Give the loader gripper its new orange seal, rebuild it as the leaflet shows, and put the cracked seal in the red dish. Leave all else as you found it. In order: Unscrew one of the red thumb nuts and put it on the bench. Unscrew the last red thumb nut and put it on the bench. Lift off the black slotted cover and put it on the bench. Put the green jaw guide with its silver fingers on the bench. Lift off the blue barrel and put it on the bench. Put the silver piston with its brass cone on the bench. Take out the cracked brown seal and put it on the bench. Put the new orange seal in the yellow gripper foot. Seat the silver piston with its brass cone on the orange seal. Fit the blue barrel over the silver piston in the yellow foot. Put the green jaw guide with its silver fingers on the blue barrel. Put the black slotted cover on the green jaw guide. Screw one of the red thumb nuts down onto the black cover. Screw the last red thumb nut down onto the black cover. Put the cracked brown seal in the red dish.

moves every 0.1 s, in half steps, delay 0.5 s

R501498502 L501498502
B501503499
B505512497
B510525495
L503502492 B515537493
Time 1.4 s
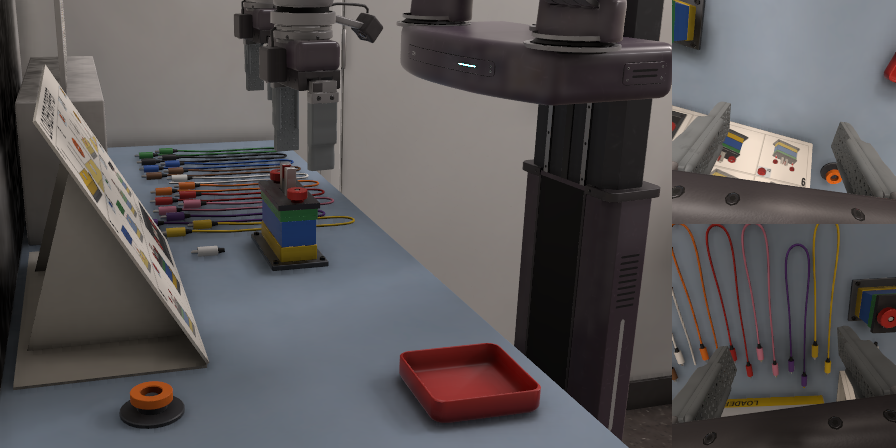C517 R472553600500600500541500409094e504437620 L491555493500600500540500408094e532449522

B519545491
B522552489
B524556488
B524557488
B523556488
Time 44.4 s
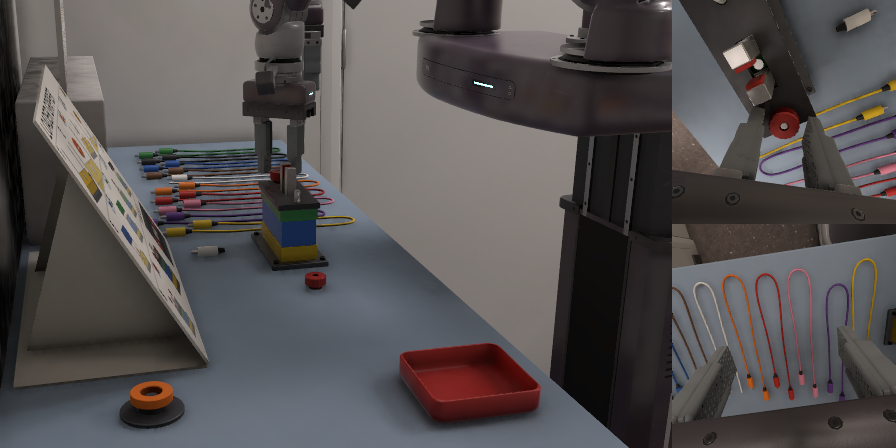C517 R485553623500600500534500406094e513434605 L479578564500600499406500534037e519469537

L504500498500500500490
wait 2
L501498497500458500500
L501498497500416500500
L501498497501398502500
L501498497501398502500
L501498497500400500500
L501498497500400500500
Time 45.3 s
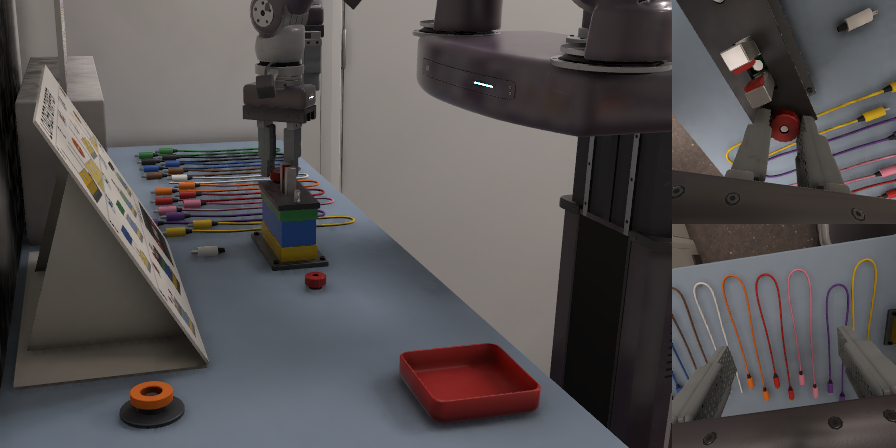C517 R485553623500600500534500406094e513434606 L479578564500600499406500534026e519470537

L501498497501398502500
L501498497501398502500
L503498496500400500500
L503498496498398501500
L504498498498398501500
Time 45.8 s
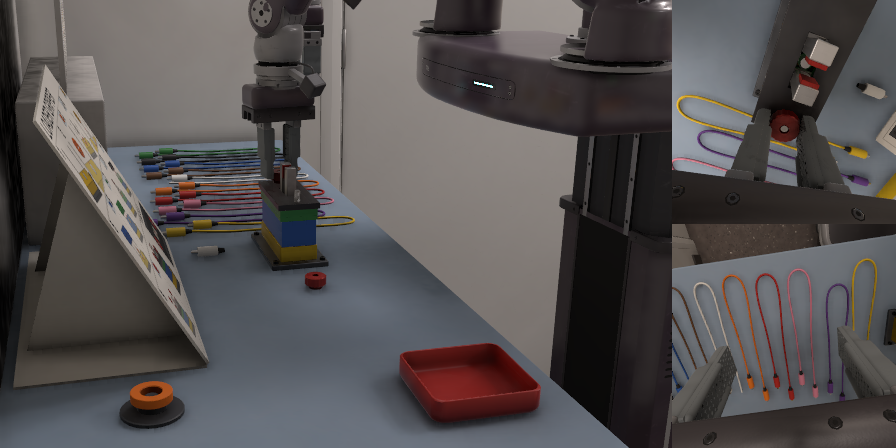C517 R485553623500600500534500406094e513434605 L479578564500600500414500449026e518470537

L504498498500398500500
L504498498500400500500
L504498498498400501500
L504498498498398501500
L504498498500400500500
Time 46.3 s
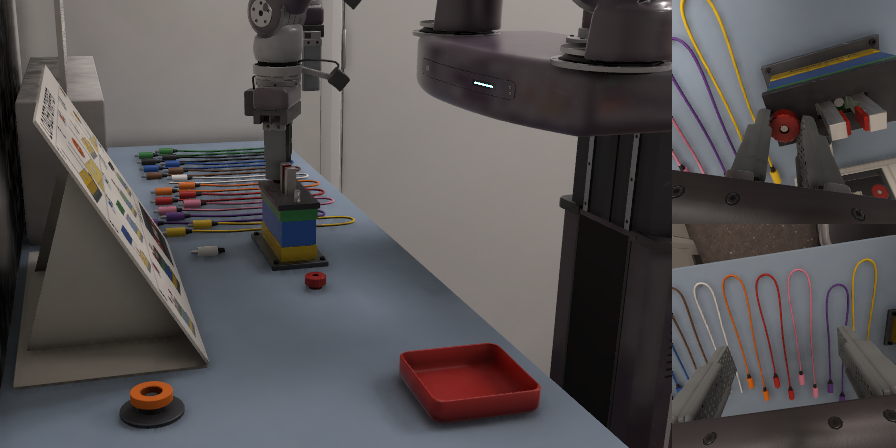C517 R485553623500600500534500406094e513434605 L479578564500600500492500400026e518470537

L502498499500398500500
L503498501500398500500
L503498501500398500500
L503498501500398500500
L503498501500400500500
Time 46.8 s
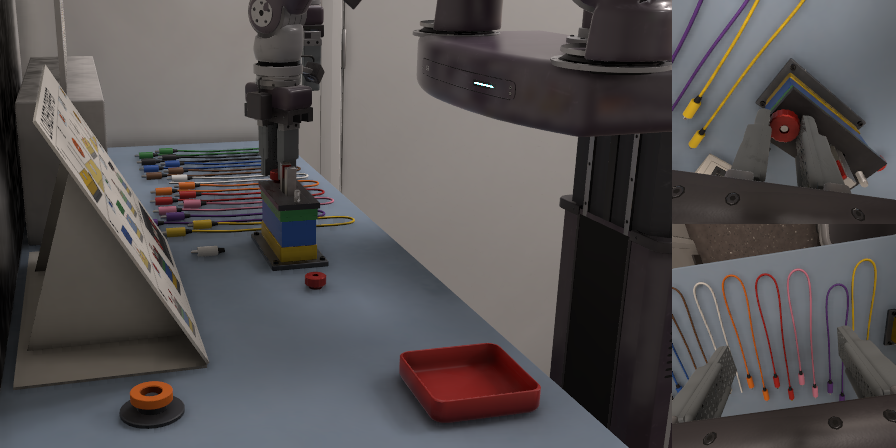C517 R485553623500600500534500406094e513434606 L479578564500600500577500436026e518470537

L503498501500406500500
L502498499501442502500
L500498500501480502500
hold
hold
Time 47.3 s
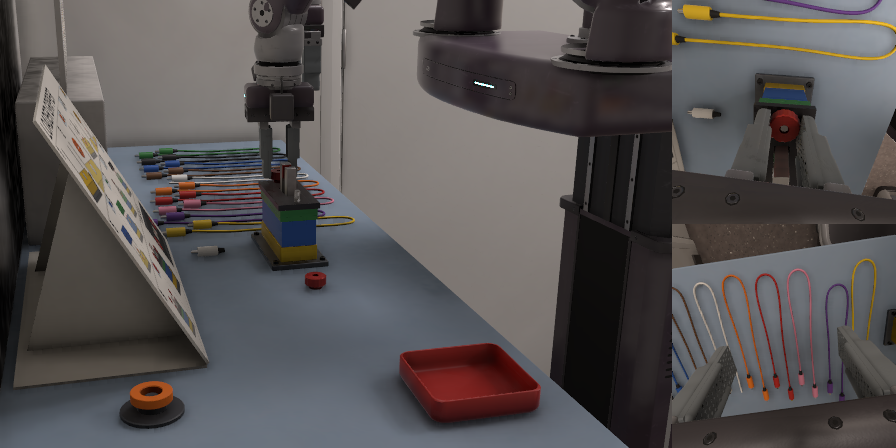C517 R485553623500600500534500406094e513434606 L479578564500600500596500526026e518469536

L500498500498500501510
L500498500498500501506
hold
hold
L504498498500526500500
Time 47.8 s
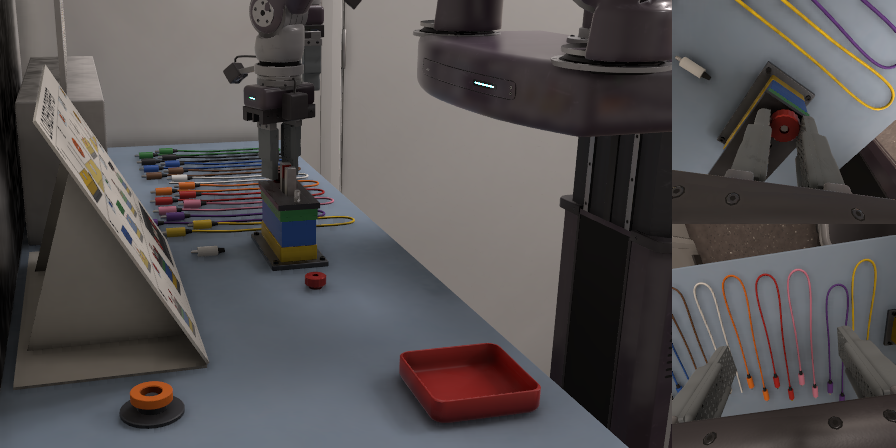C517 R485553623500600500534500406094e513434606 L479578564500600501575499566026e519469536

L504498498502568499500
L501498497502598499500
L501500497500608500500
L502500499500610500500
L502498499500610500500
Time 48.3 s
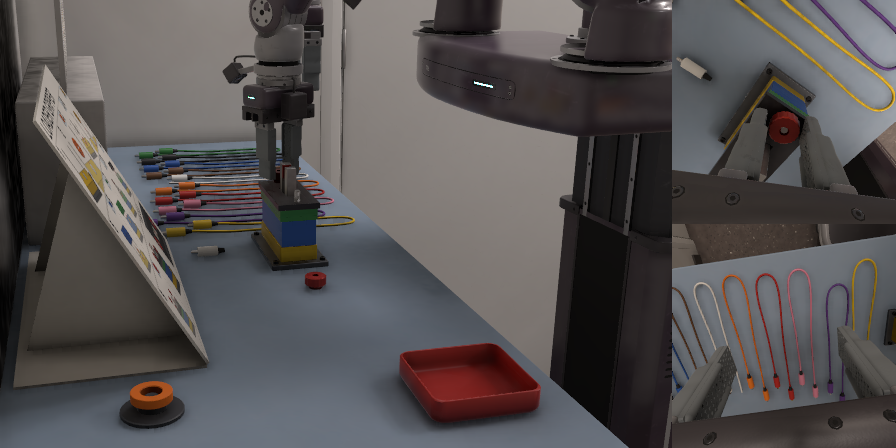C517 R485553623500600500534500406094e513434606 L479578564500600500577500564032e519470537

L502498499500610500500
L502498499500610500500
L502498499502610499500
L502498499502608499500
L502498499500608500500
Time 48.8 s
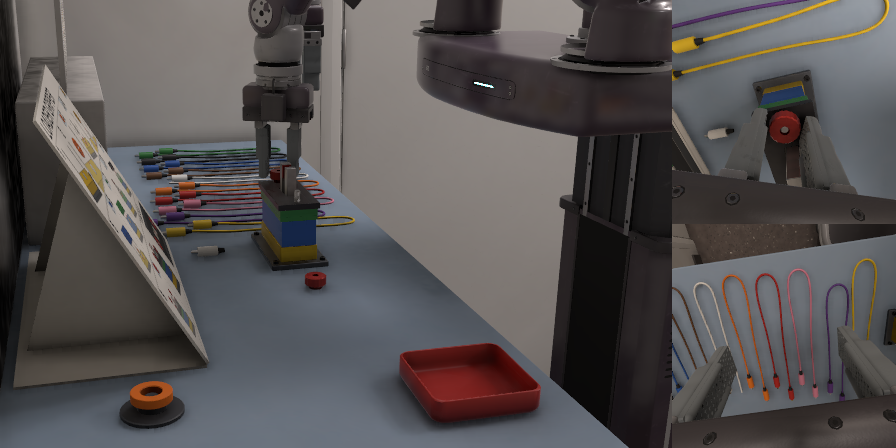C517 R485553623500600500534500406094e513434606 L479578564500600500597500476032e518470537

L502498499500610500500
L502498499500610500500
L502498499500608500500
L503498501500610500500
L504498500500612500500
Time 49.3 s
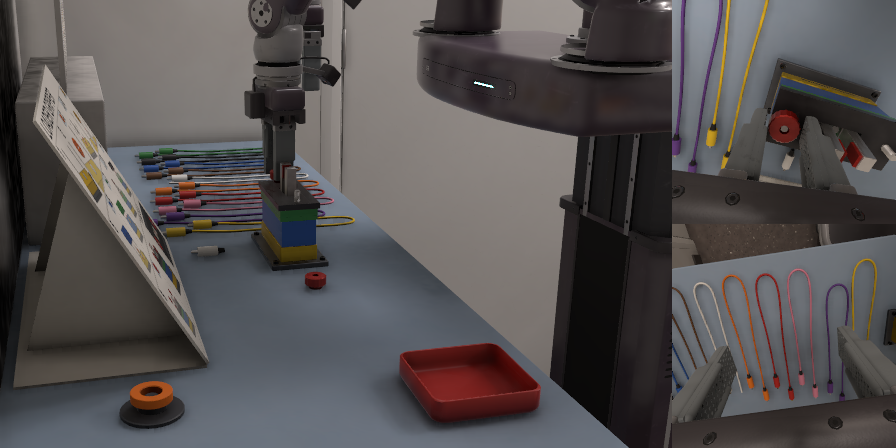C517 R485553623500600500534500406094e513434605 L479578564500600500529500404032e518470536

L504500498500610500500
L502500499498610501500
L502498499498610501500
L504498498500610500500
L504498498500608500500
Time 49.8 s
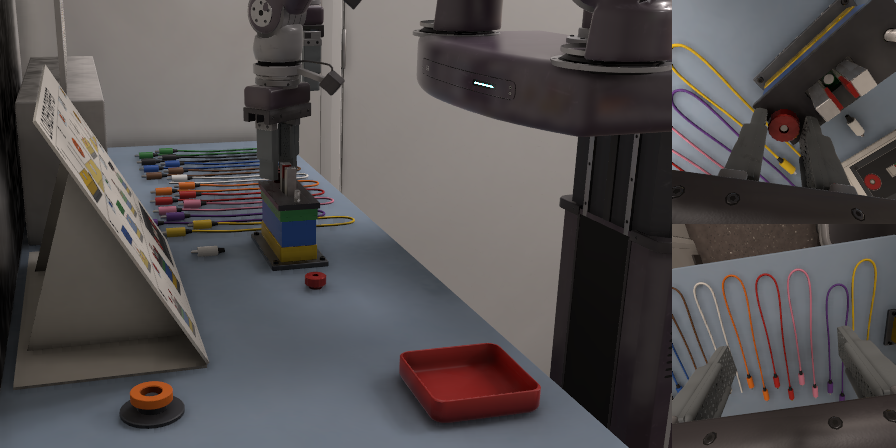C517 R485553623500600500534500406094e513434605 L479578564500600500432500426032e518470537

L504498498500610500500
L504498498500610500500
L504498498500610500500
L502498499500610500500
L502498499500610500500
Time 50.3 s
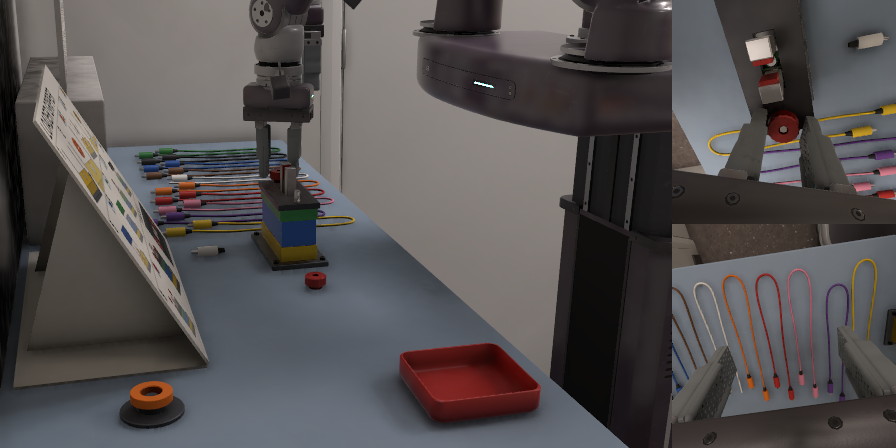C517 R485553623500600500534500406094e513434605 L479578564500600500402500521032e519470537

L501498497500610500500
L503498496500610500500
L504498498500586500500
L502498499500540500500
hold
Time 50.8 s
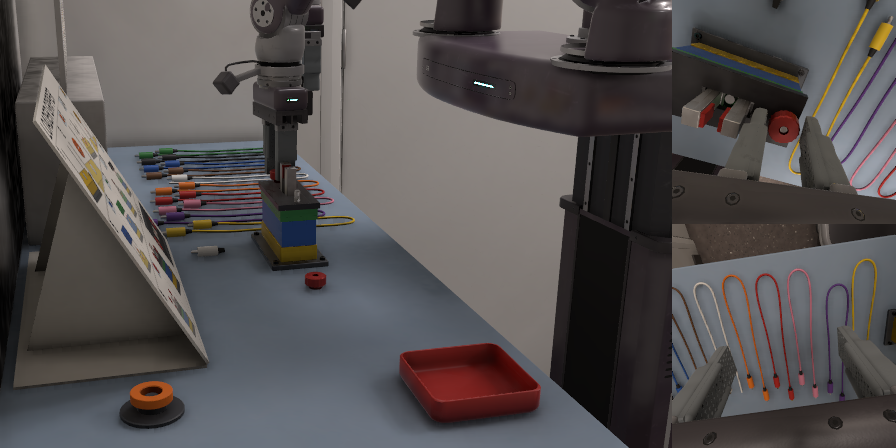C517 R485553623500600500534500406094e513434606 L479578564500600500468500595032e519470537

hold
L502498499502500499491
hold
hold
hold
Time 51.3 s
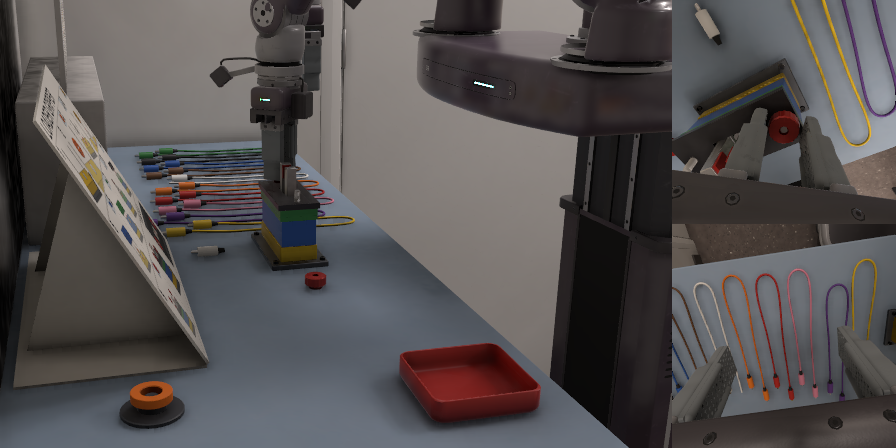C517 R485553623500600500534500406094e513434605 L479578564500600500537500593032e519470537

L504498498500474500496
L502498499501430502500
L502498499501400502500
L502498499500392500500
L502498499500392500500
L502498499500390500500
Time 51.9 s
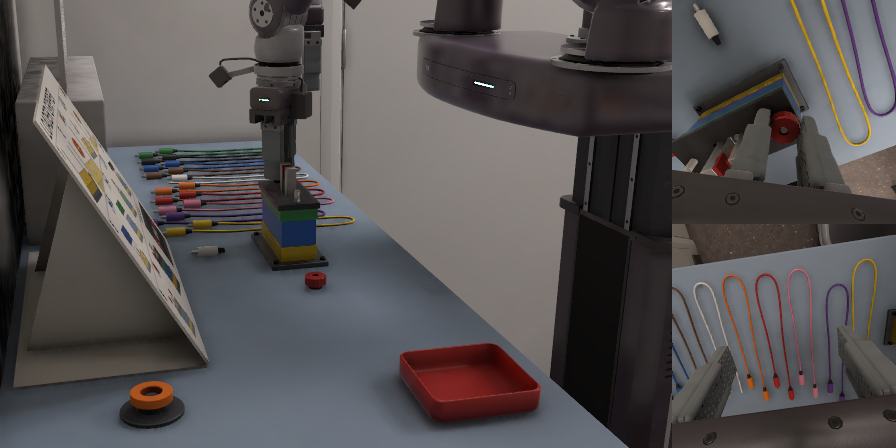C517 R485553623500600500534500406094e513434605 L479578564500600500537500593027e519470537

L502498499498390501500
L502498499498390501500
L502498499500388500500
L500498500500390500500
L500498500501392502500
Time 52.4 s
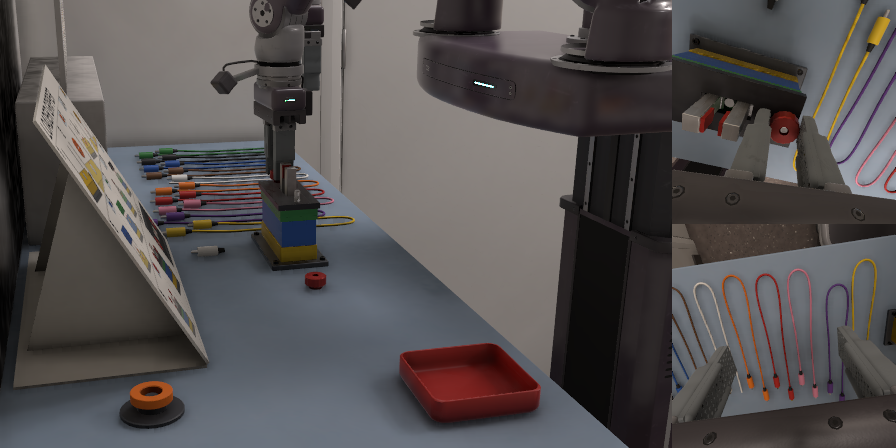C517 R485553623500600500534500406094e513434605 L479578564500600500454500589027e519470537

L500498500501392502500
L500498500501390502500
L500498500501390502500
L500498500501390502500
L499498498501390502500
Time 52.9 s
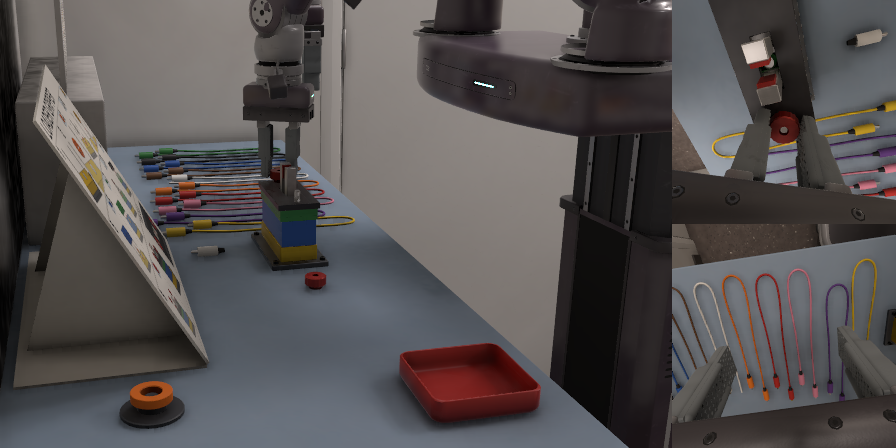C517 R485553623500600500534500406094e513434606 L479578564500600499400500505027e519470537

L499498498500390500500
L499498498500390500500
L499498498499390503500
L501498497499390503500
L501498497501392502500
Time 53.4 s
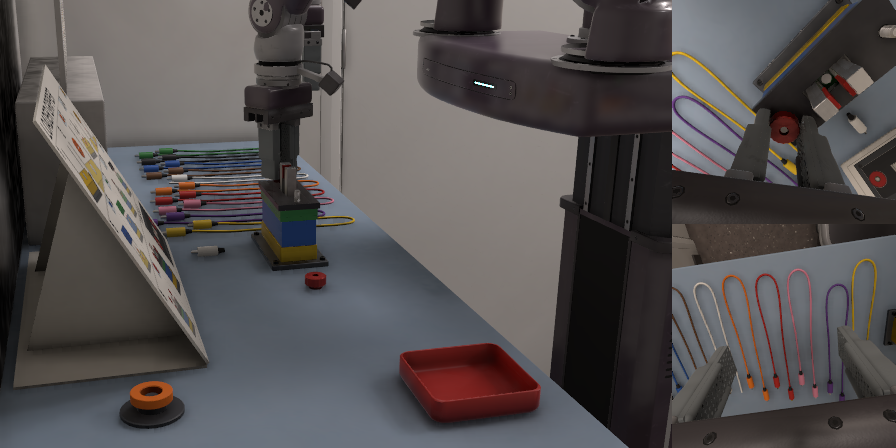C517 R485553623500600500534500406094e513434606 L479578564500600500444500417027e519470537

L501498497501390502500
L501498497501390502500
L501498497501390502500
L501498497501390502500
L501498497500390500500
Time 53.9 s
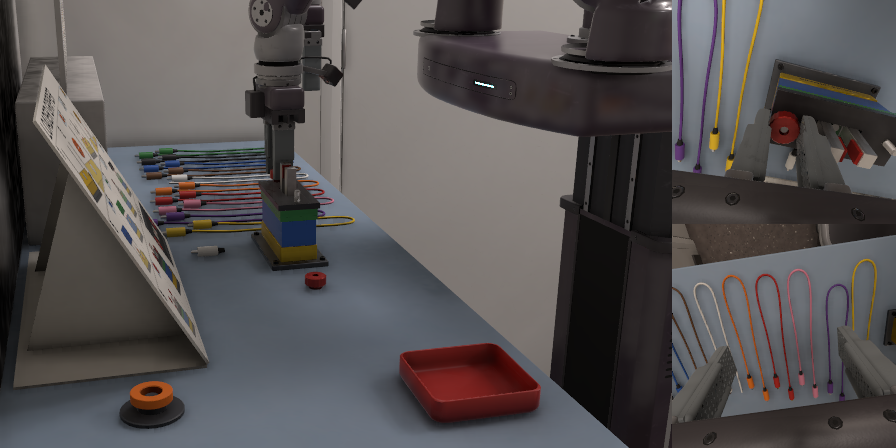C517 R485553623500600500534500406094e513434606 L479578564500600500543500410027e519470537

L502498499498390501500
L502498499498392501500
L504498498501414502500
L502498499501458502500
hold
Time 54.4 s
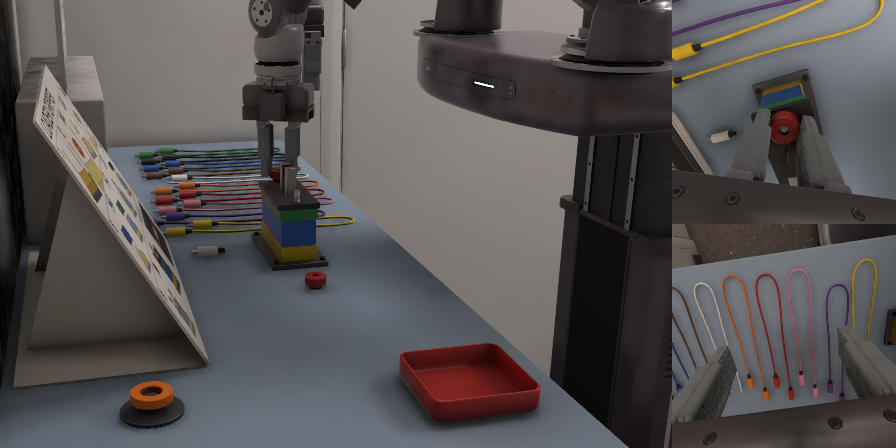C517 R485553623500600500534500406094e513434605 L479578564500600500600500491027e519470536

hold
L504498498500500500510
L504498498500500500505
hold
hold
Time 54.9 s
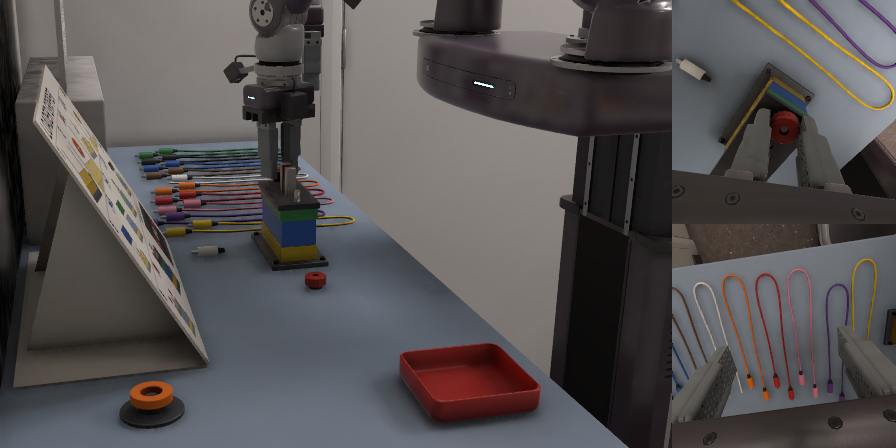C517 R485553623500600500534500406094e513434606 L479578564500600501576500565027e519470536

L501500497500508500500
L501500497500546500500
L502498499500586500500
L502498499500606500500
L502498499500610500500
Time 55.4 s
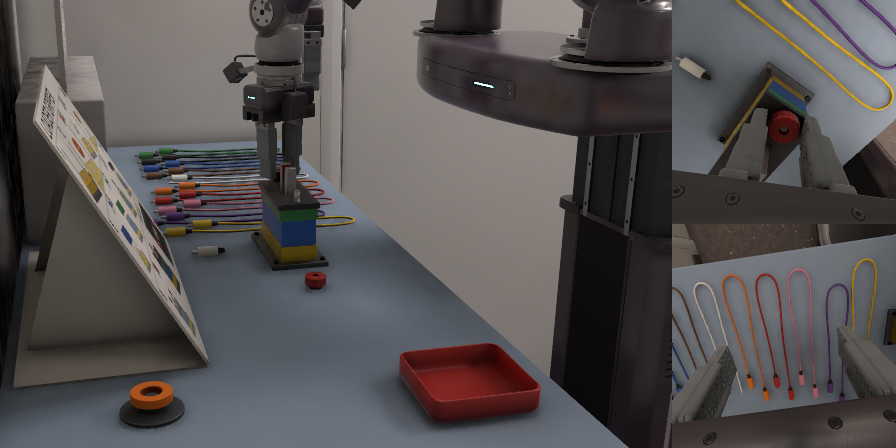C517 R485553623500600500534500406094e513434606 L479578564500600500576500566032e519470536

L502498499500610500500
L502498499500608500500
L501498497500608500500
L501498497500610500500
L502498499502610499500
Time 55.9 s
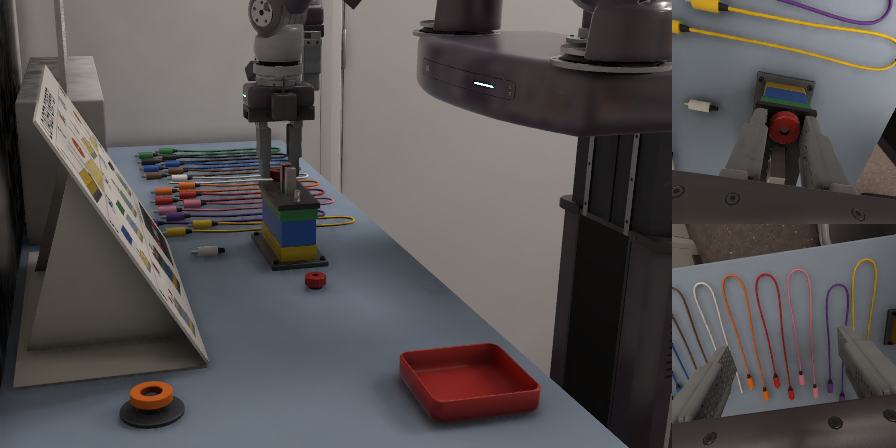C517 R485553623500600500534500406094e513434606 L479578564500600500599500517032e519470536

L502498499499610498500
L502498499500610500500
L503498501500610500500
L504498498500610500500
L504498498500610500500
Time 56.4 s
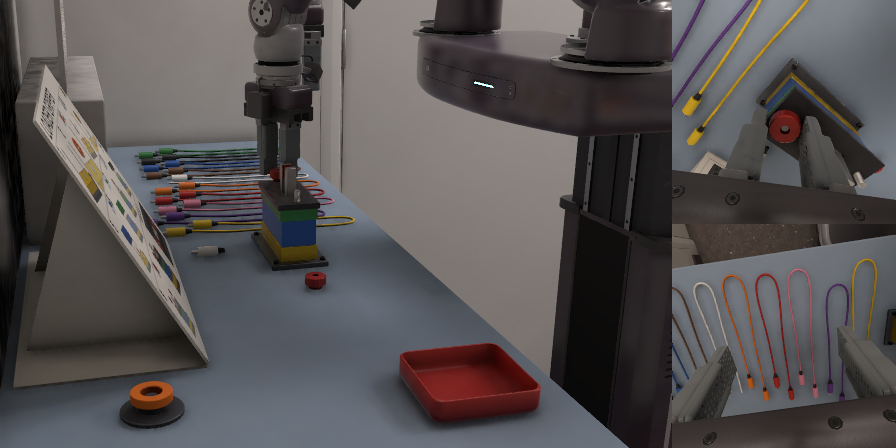C517 R485553623500600500534500406094e513434606 L479578564500600500565500424032e519470536

L502498499500610500500
L503498501499608498500
L503498501499610498500
L502500499500610500500
L504498498501610502500
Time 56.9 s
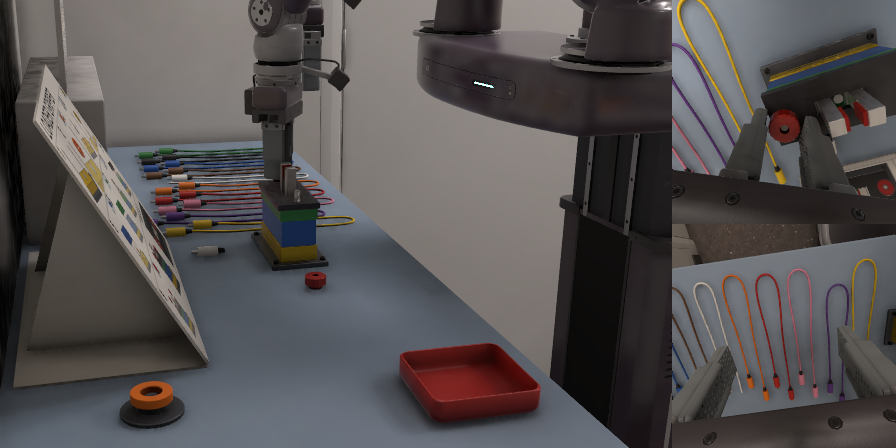C517 R485553623500600500534500406094e513434606 L479578564500600500468500405032e519470536

L504498498500608500500
L504498498500610500500
L504498498500608500500
L504498498500610500500
L502498499500610500500
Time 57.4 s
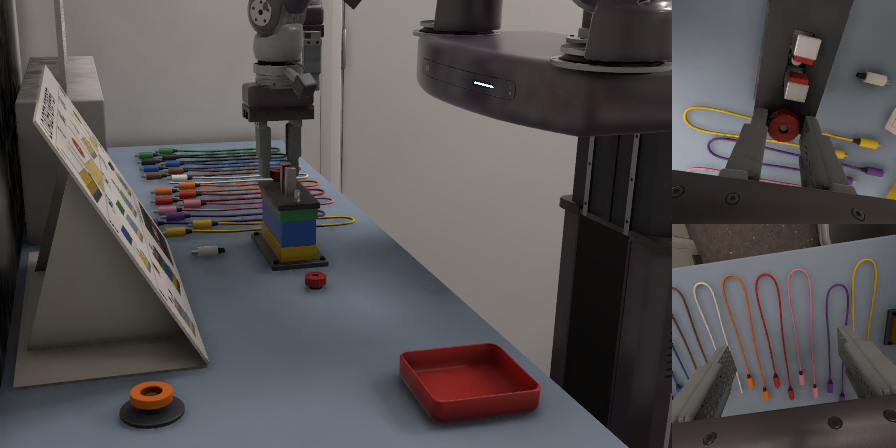C517 R485553623500600500534500406094e513434606 L479578564500600500402500480032e519470537

L502498499500608500500
L503498496500608500500
L503498496500610500500
L504498498500602500500
L502498499500564500500
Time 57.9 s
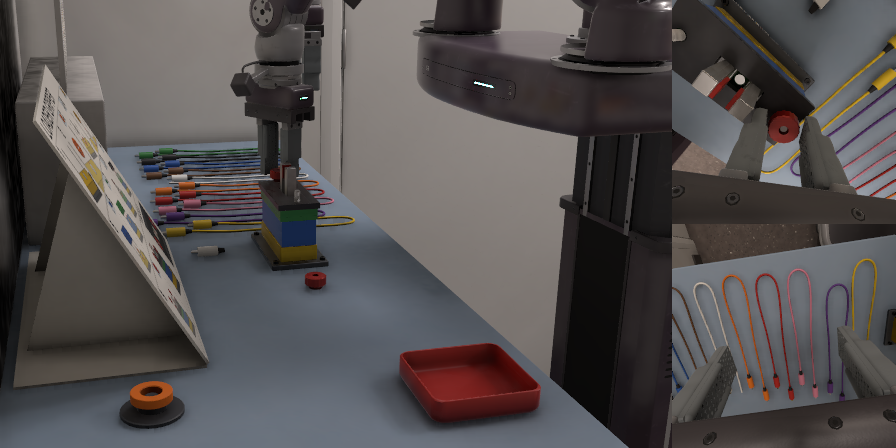C517 R485553623500600500534500406094e513434606 L479578564500600500433500574032e519470537

L502498499502522499500
hold
L502500499500500500492
hold
L504498498
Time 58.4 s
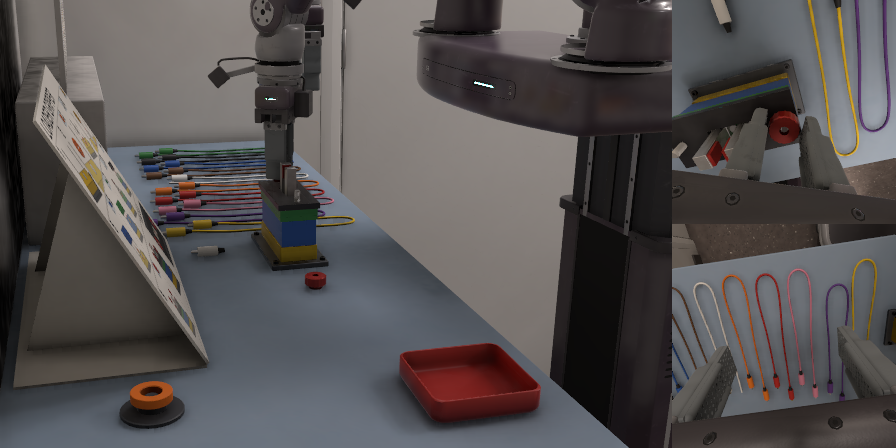C517 R485553623500600500534500406094e513434605 L479578564500600500527500596032e519470537

hold
L504498498500492500496
L504498498500454500500
L502498499500412500500
L502498499500394500500
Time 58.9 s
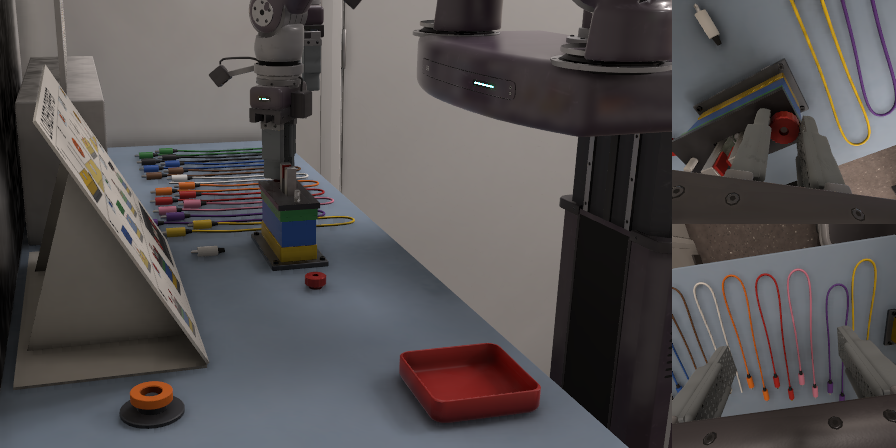C517 R485553623500600500534500406094e513434606 L479578564500600500537500593027e519470536

L502498499499392503500
L503498501498390501500
L503498501500390500500
L503498501500390500500
Re500500500 L503498501500390500500e496496505
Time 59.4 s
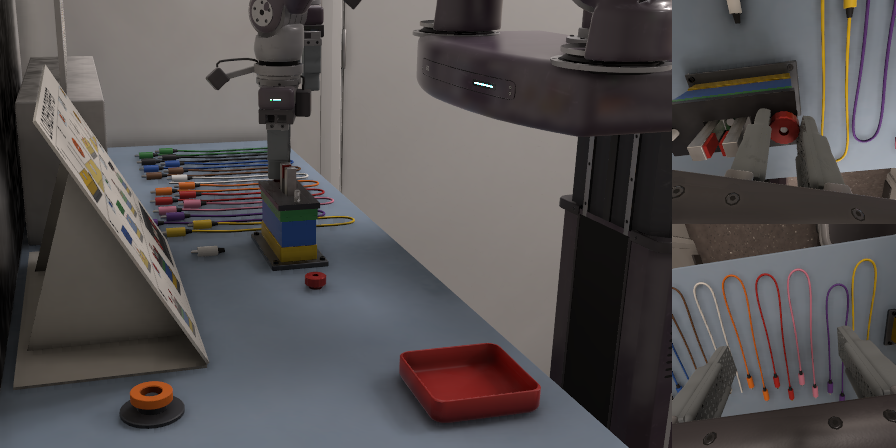C517 R485553623500600500534500406094e513434605 L479578564500600500493500600027e519470536

L500498500501390502500
L500498500501392502500
L500498500501390502500
L500498500501390502500
L500498500501390502500
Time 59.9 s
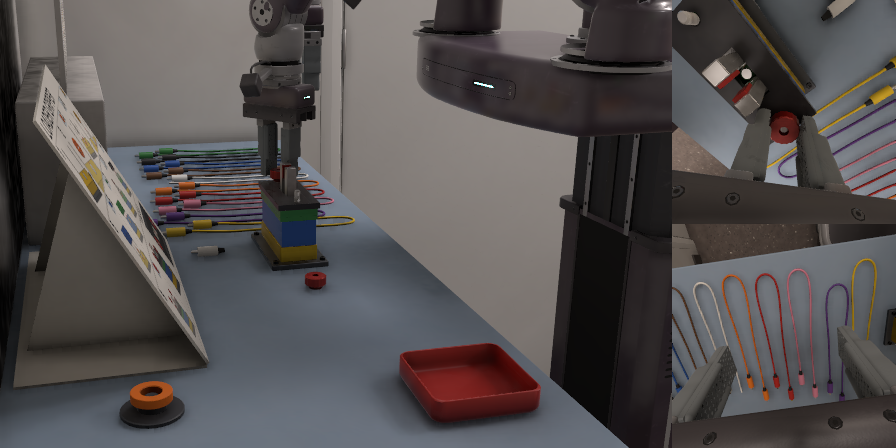C517 R485553623500600500534500406094e513434606 L479578564500600499411500545027e519470537

L500498500501390502500
L500498500501390502500
L499498498500390500500
L499498498500390500500
L499498498499388503500
